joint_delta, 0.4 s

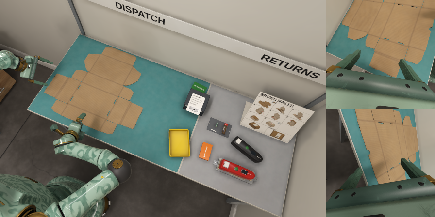R joints 80 31 -107 119 44 -82 39, 469 -54 101, 65 22 -73, 76 -4 65, 110. L joints 77 41 -79 62 123 -61 -58, 649 240 135, 34 -53 -78, -94 -19 -28, 110. Torso joints 361. Base. Camera 278 -531 1235, 36 10 -93, 38 -92 5

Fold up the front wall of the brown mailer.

R509494488498525479486500 L499499500498500501498500 T501 B500500500
